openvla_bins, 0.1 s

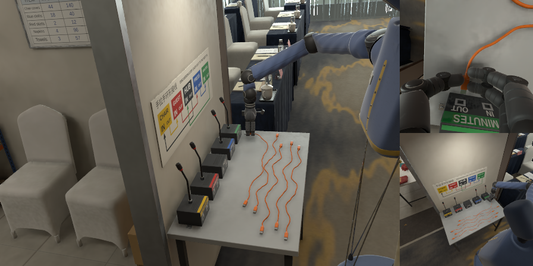R 312 3 2274, 8 89 44, -14 45 -88, 5, tips 0 -16 159, 15 11 161, -15 12 161. Base. Camera 1085, -10 -89 -45

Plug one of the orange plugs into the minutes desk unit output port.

125 128 129 128 128 129 0 128 128 128 128 128 128 128 128 128 128 128 128
